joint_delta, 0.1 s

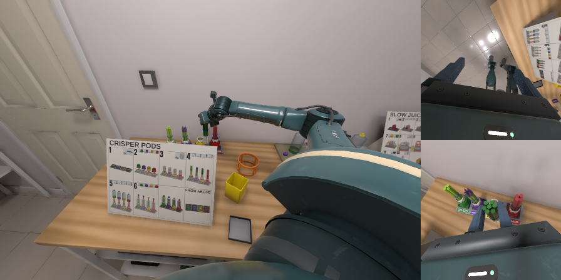R joints 70 73 -72 99 -131 54 51, 585 -450 230, 73 -18 -66, -24 -97 0, 28. L joints 129 42 -111 89 117 -97 43, 473 236 385, 0 0 -100, 0 -100 0, 110. Torso joints 426. Base. Head -41 36. Camera 96 -57 570, 61 -53 -59, -66 -75 0

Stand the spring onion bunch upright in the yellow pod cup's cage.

R488492496499468491526494 L500500500501500500500500 B500500500 E499500
